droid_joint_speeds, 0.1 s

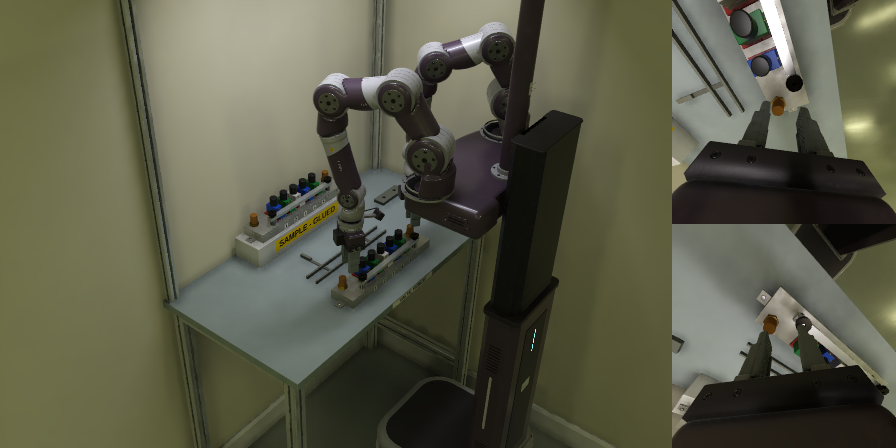R joints -38 19 78 84 -40 0 26, 248 -44 112, -1 -1 -100, -78 63 0, 38. L joints 19 31 58 107 1 -17 39, 249 256 117, 1 0 -100, -86 51 0, 38. Torso joints 935. Base. Camera -790 1575 1382, 53 -64 -56, -77 -64 0

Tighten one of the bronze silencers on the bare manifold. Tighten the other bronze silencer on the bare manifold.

[0.09, 0.05, -0.07, 0.03, -0.97, 0.00, -0.89, 0.59, 0.08, 0.03, -0.05, -0.05, -0.10, 0.06, 1.80, 0.60, 0.000, 0.000, 0.000, 0.00]
